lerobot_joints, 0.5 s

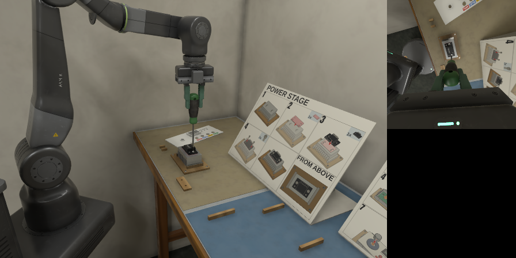R joints 36 20 80 0 81 -69, 379 -318 232, 0 0 -100, 54 -84 0, 31. Torso joints 364. Camera -439 -569 518, 88 27 -40, 30 -95 1
{"j1.pos": 36.5, "j2.pos": 19.7, "j3.pos": 79.6, "j4.pos": -0.1, "j5.pos": 80.8, "j6.pos": -69.1, "grip.pos": 28, "t1.pos": 363.6}

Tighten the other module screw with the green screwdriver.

{"j1.pos": 36.5, "j2.pos": 20.1, "j3.pos": 79.1, "j4.pos": -0.3, "j5.pos": 80.7, "j6.pos": -104.0, "grip.pos": 20, "t1.pos": 363.6}
